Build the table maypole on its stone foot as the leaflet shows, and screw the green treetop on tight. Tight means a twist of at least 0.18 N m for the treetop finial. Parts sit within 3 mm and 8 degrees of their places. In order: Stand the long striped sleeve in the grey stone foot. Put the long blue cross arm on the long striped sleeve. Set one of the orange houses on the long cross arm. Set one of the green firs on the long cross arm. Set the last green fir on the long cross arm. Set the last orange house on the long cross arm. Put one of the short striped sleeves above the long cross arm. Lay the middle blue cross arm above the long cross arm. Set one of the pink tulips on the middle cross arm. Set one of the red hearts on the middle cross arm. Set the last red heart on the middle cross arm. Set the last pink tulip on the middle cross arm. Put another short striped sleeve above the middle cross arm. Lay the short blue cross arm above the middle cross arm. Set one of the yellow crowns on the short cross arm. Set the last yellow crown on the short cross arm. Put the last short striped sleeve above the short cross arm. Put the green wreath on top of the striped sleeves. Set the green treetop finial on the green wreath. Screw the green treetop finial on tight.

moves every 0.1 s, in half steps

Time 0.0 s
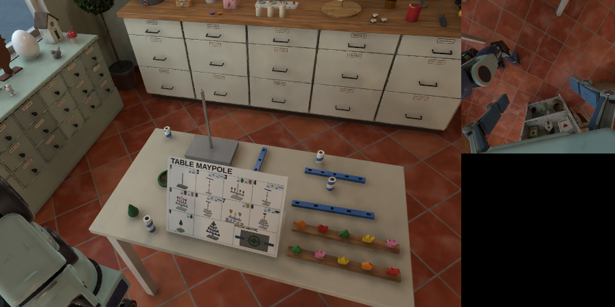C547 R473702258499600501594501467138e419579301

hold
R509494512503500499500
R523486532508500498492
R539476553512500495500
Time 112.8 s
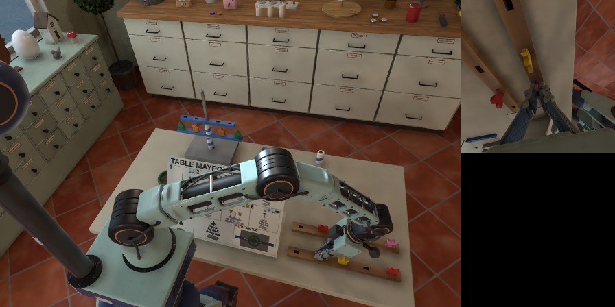C547 R556758371461591512470500404007e515638360

hold
R500496500
R500480500
R499460506
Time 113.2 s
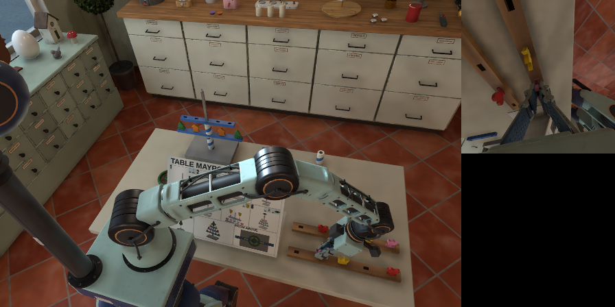C547 R556755371461591512470500405007e514637360

R493448528
R484448555
R477454579499498502500
R473460591
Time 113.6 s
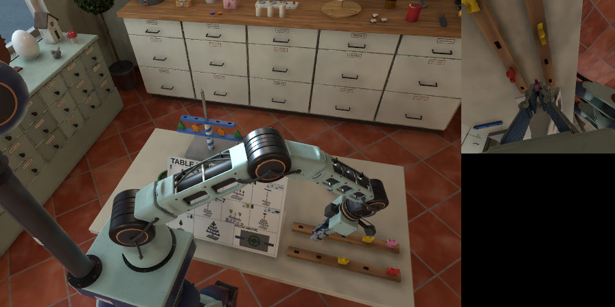C547 R552744384461591511471499404007e510628365

R470464598
R469464597502500501500
R469466593
R466466594
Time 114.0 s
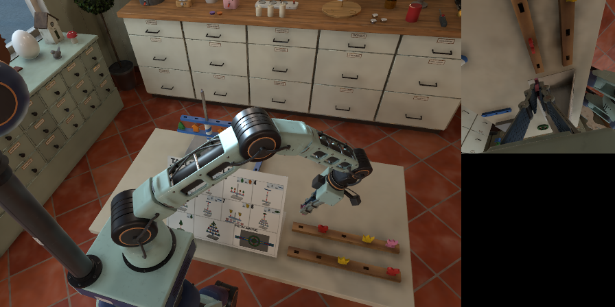C547 R545737405461591511471500404007e505622375

R460468592501498503500
R455468589
R450468586
R444468583
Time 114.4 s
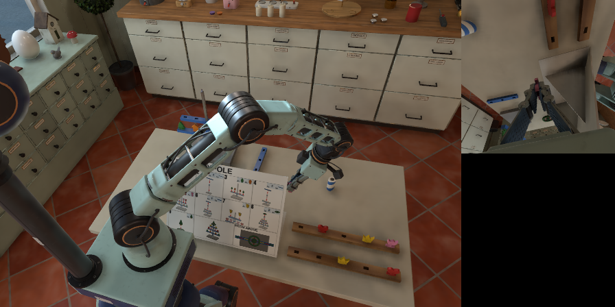C547 R535730424460591511472499404007e499617384

R440468583
R436468581
R436470578e466476522
R436470578
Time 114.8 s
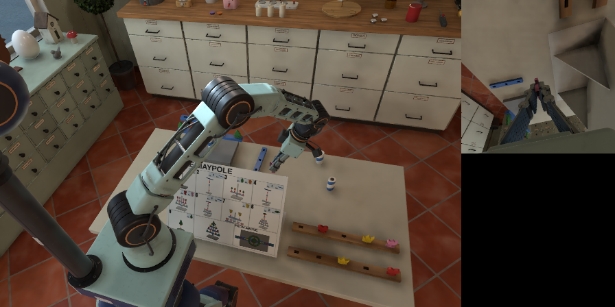C547 R523724440460591511472499404007e491611390

R435470576
R435470576
R433470579
R434472577
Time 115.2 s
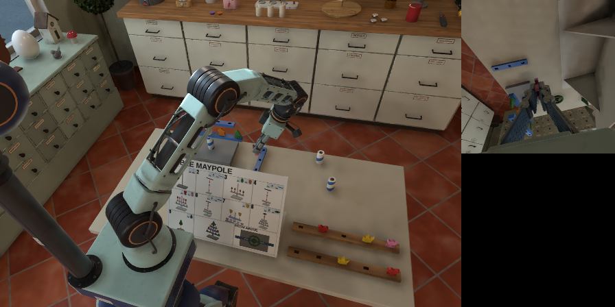C547 R507716459460591511472499404007e483608396

R434472577500502500500
R434470577
R435468576
R434470577
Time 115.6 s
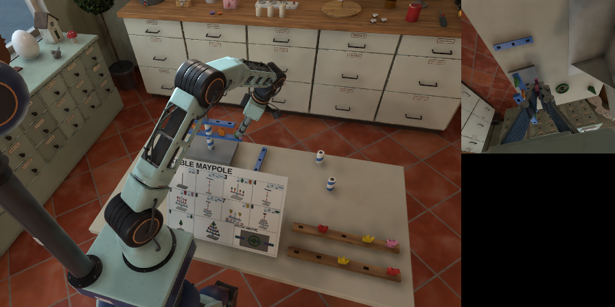C547 R494711474460591511471499404007e476606403

R437470577
R433470579
R434470577
R435474576
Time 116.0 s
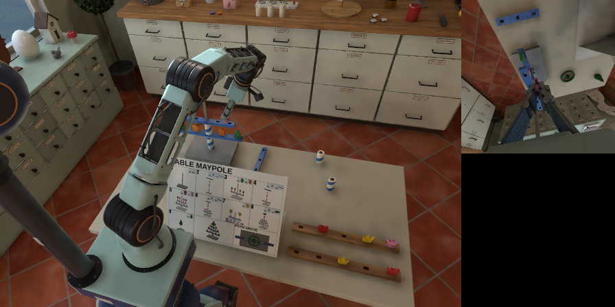C547 R478703493460591510471498404007e469608411

R447492564
R459512550
R478532529
R495538509
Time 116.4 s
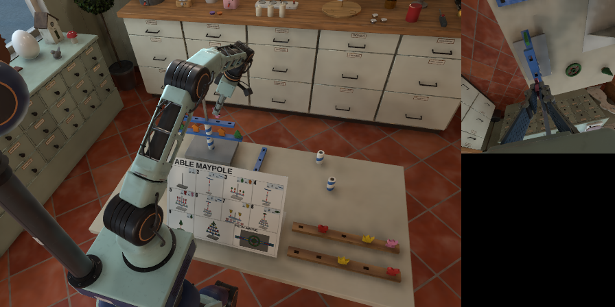C547 R471707502460591510471498404007e466614418

R501526498
hold
R498502499501500498500
hold
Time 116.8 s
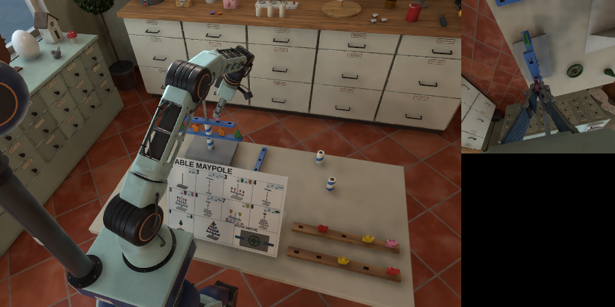C547 R471709501461591511471499404007e466614418

R500500500
hold
hold
R500504500
R499510502
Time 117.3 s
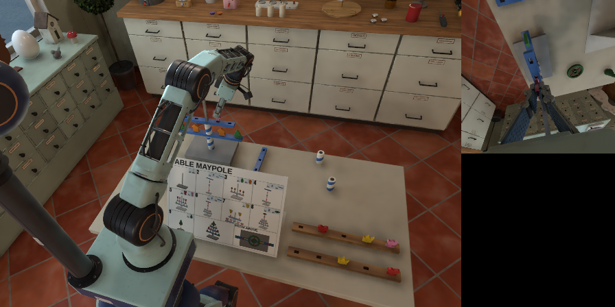C547 R471709502461591511471499404007e466614418

R499514502
R500516500
R501518498
R500518500
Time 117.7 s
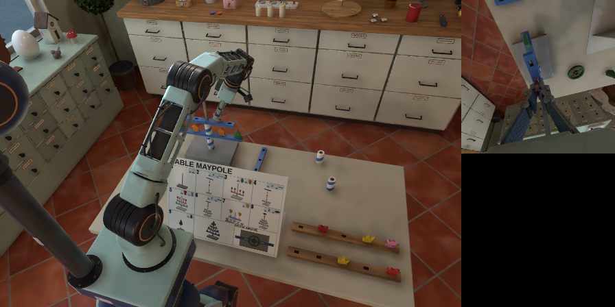C547 R471713502460591511471499404007e467615419

R502512501
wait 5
R503498499
hold
hold
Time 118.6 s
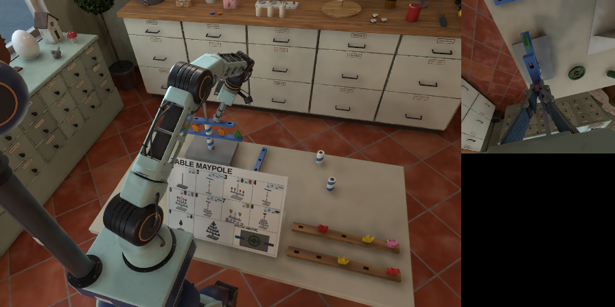C547 R471714502460591511471499404007e467616419

R503498499500500500519
hold
R500500500
hold
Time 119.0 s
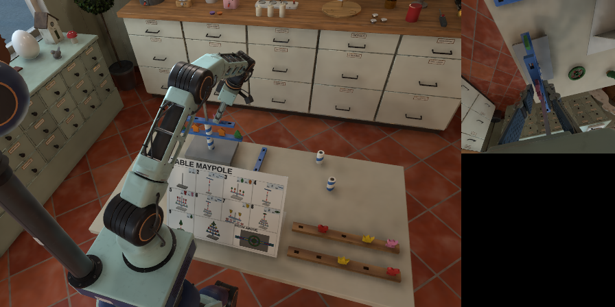C547 R472714502460591511471499404026e467616419

R500498500
R508478498
R517458494
R520452493
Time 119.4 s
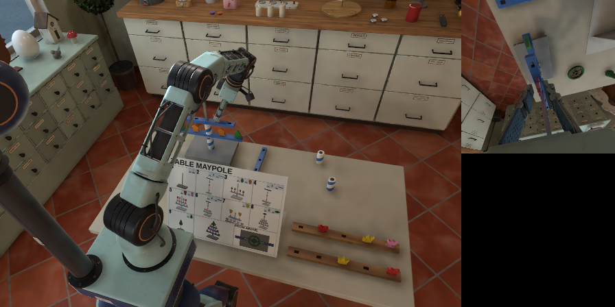C547 R473711501460591511471500404026e467614418

R519458495
R511474497
hold
R500500500
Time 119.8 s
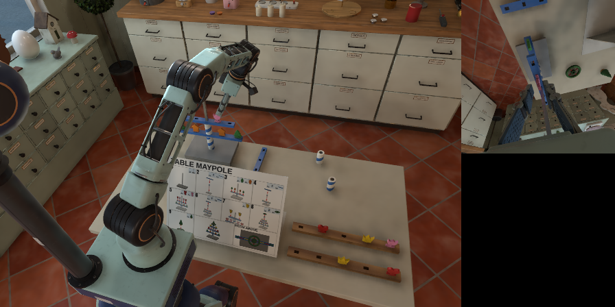C547 R476704500460591511471499404026e467613416

hold
hold
hold
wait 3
R516502484499490497500
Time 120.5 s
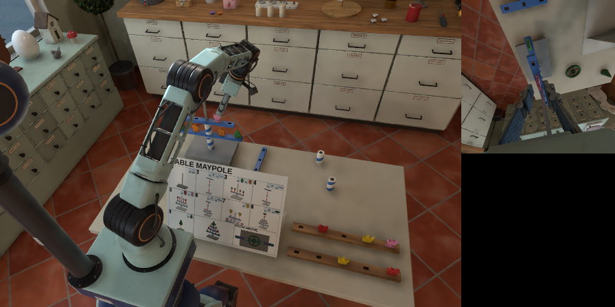C547 R476704500460591511472499404026e467613416

R534506466499480497500
R552508451498472499500
R558510444498466499500
R561512439499462497500e536516486
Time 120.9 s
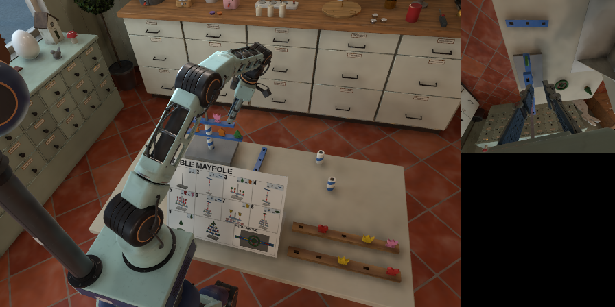C547 R487706489460592502494499400026e472615415

R559514439499462497500
R557514438499462497500
R554516439499462497500
R555518437499462497500
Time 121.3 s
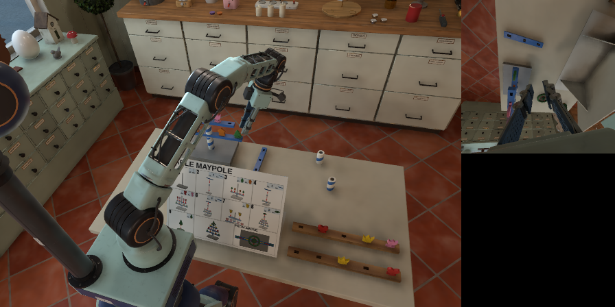C547 R500709476463593491523500403026e479618412

R557518438499462497500
R557518438499462497500
R554516439502462497503
R554518439501462498500
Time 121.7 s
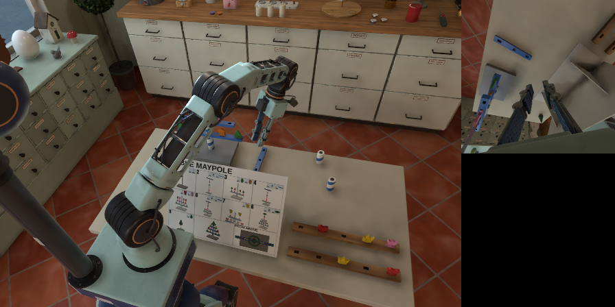C547 R510712464467593483547500411027e483618409

R555518437499462497500
R556518440500462496500
R554516439502462497500
R555516437501462498500
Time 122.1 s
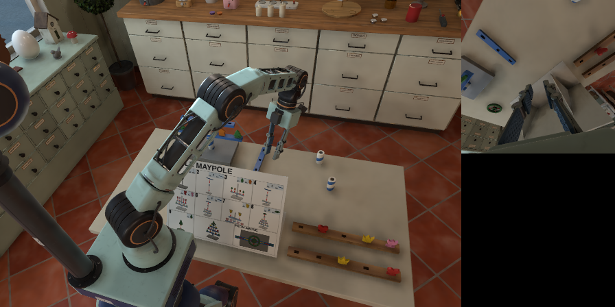C547 R522716450475594476570501429029e487618404

R554518439501462498500
R555518437502462497500
R555516437502462497503
R555516437501462498500
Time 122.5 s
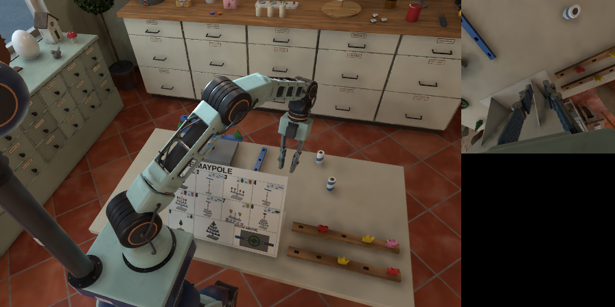C547 R535720435484595471589501454031e490617399

R556518440501464498500
R557518438501462498500
R553516441503462499500e517492463
R553516441504462498500e518492462
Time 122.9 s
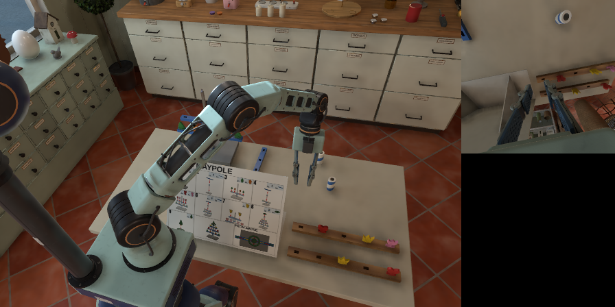C547 R548724422493595470598501482032e494616392

R556516440504464498500e515494462
R554516439501464498500e516496465
R554516439501462498500
R553516441503462499500
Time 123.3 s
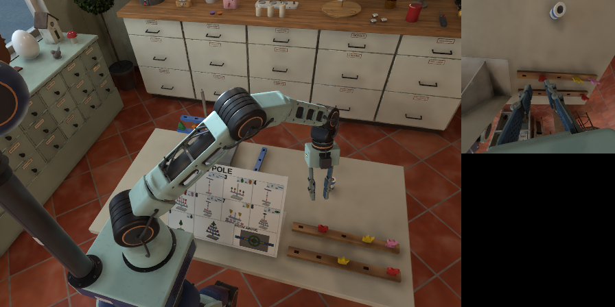C547 R558727410501596471600501506032e497615384

R557516438503462499500
R557516438503462499500
R556516440503462499500
R554516439502464501500
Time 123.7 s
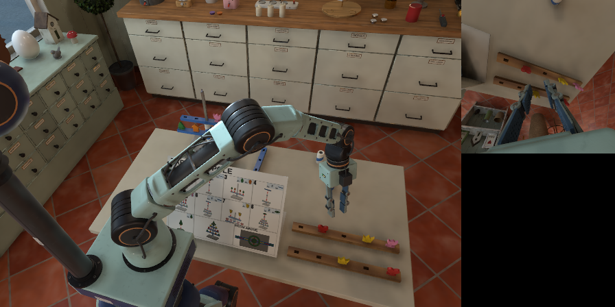C547 R572731395509597475593501538032e501616375

R554516439502464501503
R556516440503462499500
R554516439503462499500
R553516441502462501500
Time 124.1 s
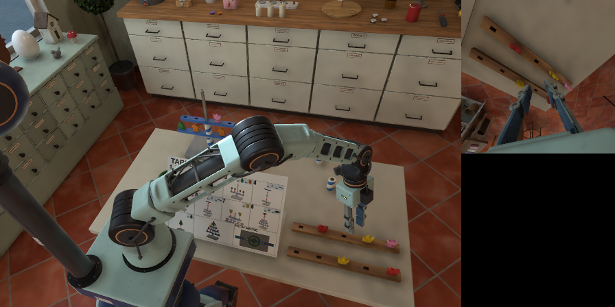C547 R582735384514597480580501559035e505619365

R556518440502462501500
R555518442502462501500
R553520441502462501500
R552522442502462501500
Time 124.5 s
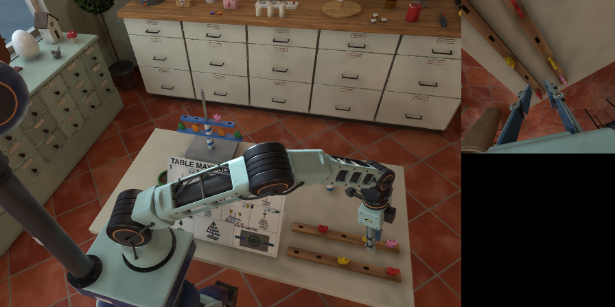C547 R594739371517598486560501580035e510626354

R553524441502462501500
R553526445502462501500
R551532449502464501500
R536548463501474498500
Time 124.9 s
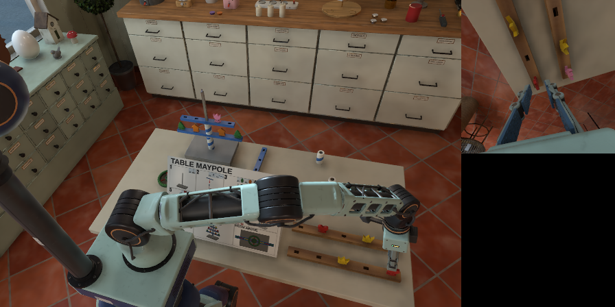C547 R606746357518598493533501594035e515639344

R520564477501486498500
R509562493501494498500
R504550498
R502526501
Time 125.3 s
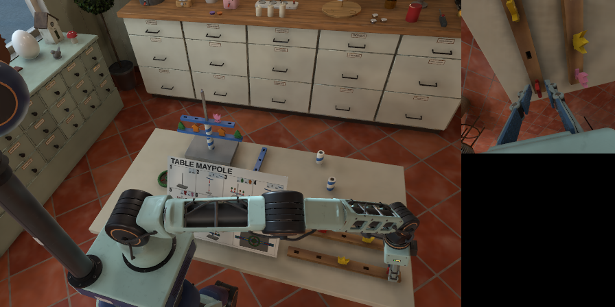C547 R608758355519598495529500596035e517650343

hold
R499500502
hold
R500500500500500500465
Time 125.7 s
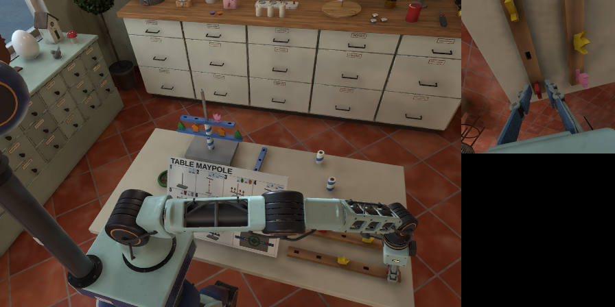C547 R608758356519598494529500596035e517650343

hold
hold
hold
hold
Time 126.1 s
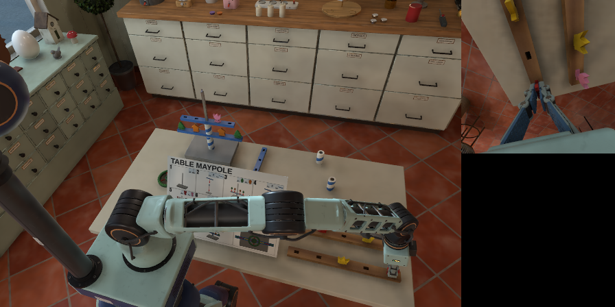C547 R608758356519598495529500596007e517650343

hold
R500496500
R500480500
R495460504
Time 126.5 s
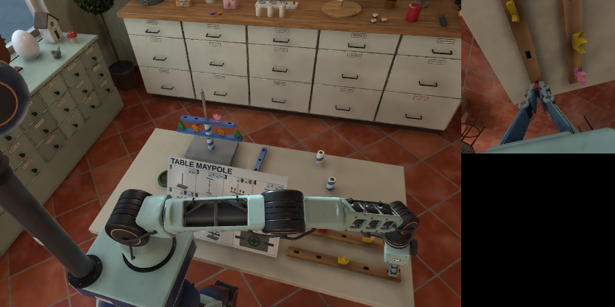C547 R608755356519598495529500596007e517649343

R479450525e488450497
R458450547499500502500e481434505
R442456563
R433462575
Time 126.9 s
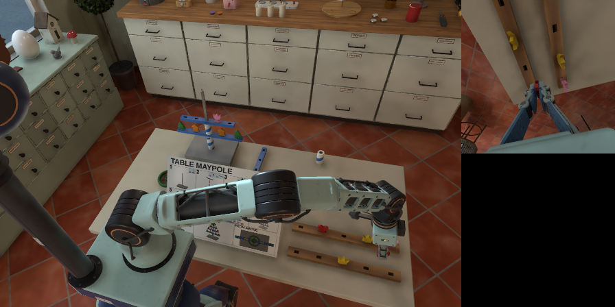C547 R598745367520598494529500596007e513635344

R429468579501500503500
R429468579501500505500
R430470577
R430472577
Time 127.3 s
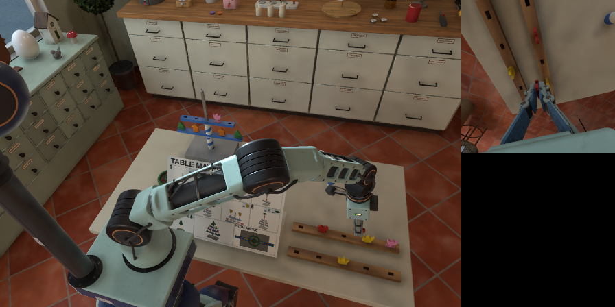C547 R583738384518598495529500596007e507621351

R429470579501502503500
R429470579500500504500
R428472576500500504500
R428474576
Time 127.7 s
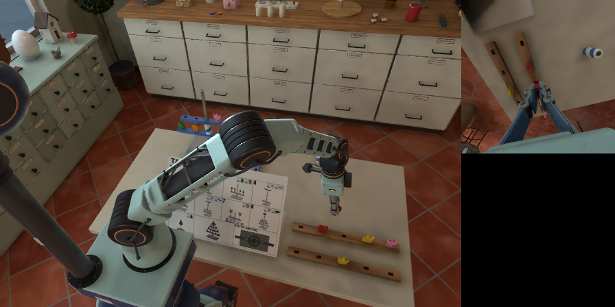C547 R567732400517598494529501596007e500611360

R426474575501500503500
R425472577e472472528
R424474574501500503500
R423476568
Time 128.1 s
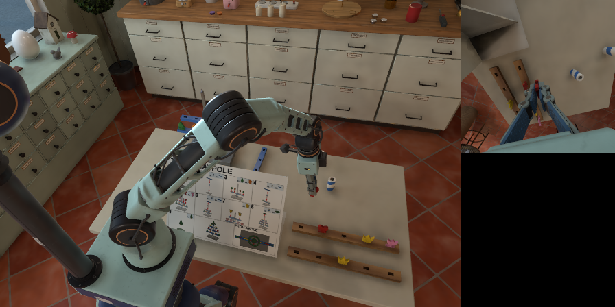C547 R551726416516599495529501596007e494604367

R418478568
R418480568500500500500
R418480565
R413480565500500500500
